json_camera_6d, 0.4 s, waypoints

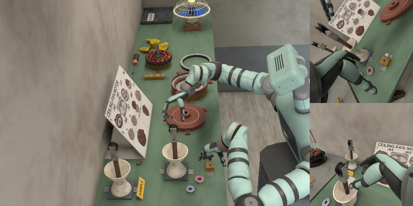R 75 61 1555, -1 99 -11, -100 0 10, 44, tips 12 5 106, 16 75 107, 4 48 94. L 223 230 1540, 8 81 58, 91 17 -37, 61, tips 12 10 103, 13 -89 104, 5 -37 63. Base. Camera 1224, -8 -80 -60
{"right": {"position": [0.075, 0.061, 1.555], "rotation": [-0.098, -0.111, -0.989, -0.995, 0.004, 0.098], "gripper": 0.044, "thumb": [0.012, 0.005, 0.106], "index": [0.016, 0.075, 0.107], "middle": [0.004, 0.048, 0.094]}, "left": {"position": [0.223, 0.230, 1.540], "rotation": [0.396, -0.564, 0.725, 0.915, 0.171, -0.367], "gripper": 0.061, "thumb": [0.012, 0.010, 0.103], "index": [0.013, -0.089, 0.104], "middle": [0.005, -0.037, 0.063]}, "base": [0.000, 0.000, 0.000]}

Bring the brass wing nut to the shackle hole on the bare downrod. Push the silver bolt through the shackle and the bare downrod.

{"right": {"position": [0.075, 0.061, 1.555], "rotation": [-0.098, -0.111, -0.989, -0.995, 0.004, 0.098], "gripper": 0.059, "thumb": [0.013, -0.011, 0.103], "index": [0.013, 0.089, 0.104], "middle": [0.005, 0.036, 0.066]}, "left": {"position": [0.223, 0.230, 1.540], "rotation": [0.396, -0.564, 0.725, 0.915, 0.171, -0.367], "gripper": 0.061, "thumb": [0.012, 0.011, 0.103], "index": [0.013, -0.088, 0.104], "middle": [0.005, -0.037, 0.063]}, "base": [0.000, 0.000, 0.000]}
